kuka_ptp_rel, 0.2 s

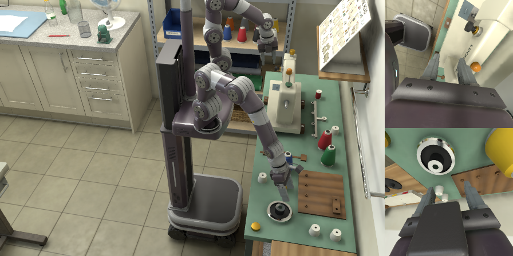R joints 31 4 71 73 11 9 149, 443 -411 110, 37 -19 -91, 21 97 -11, 71. L joints 15 -14 4 133 0 49 -92, 298 250 327, 14 3 -99, 97 22 14, 44. Torso joints 729. Base. Camera 317 -1484 1418, -18 72 -67, 98 21 -4

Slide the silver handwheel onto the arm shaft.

R: PTP_REL {A1 2.02, A2 6.24, A3 -3.50, A4 -4.48, A5 -2.11, A6 8.64, A7 -2.81}
